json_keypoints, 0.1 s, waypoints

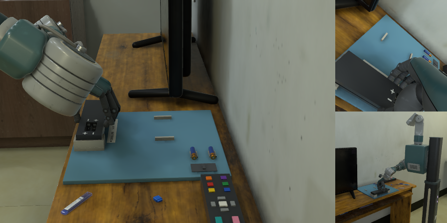R 401 14 50, -6 3 -100, 97 -23 -7, 52, tips 15 9 124, 21 76 125, 4 76 125, -13 75 122, -27 88 110. Base. Camera 253 -1047 516, 27 88 -39, 95 -30 -1
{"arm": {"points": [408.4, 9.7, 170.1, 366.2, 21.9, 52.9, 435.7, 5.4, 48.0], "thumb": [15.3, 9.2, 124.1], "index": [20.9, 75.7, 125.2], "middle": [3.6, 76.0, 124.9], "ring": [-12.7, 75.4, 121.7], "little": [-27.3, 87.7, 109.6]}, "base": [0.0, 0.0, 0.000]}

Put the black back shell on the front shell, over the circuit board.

{"arm": {"points": [400.5, 12.0, 168.1, 372.1, 20.6, 48.3, 428.3, 7.3, 47.9], "thumb": [15.4, 19.7, 123.6], "index": [20.9, 71.1, 124.8], "middle": [3.7, 74.2, 124.6], "ring": [-12.6, 73.5, 121.4], "little": [-27.7, 90.2, 109.0]}, "base": [0.3, 0.0, -0.001]}
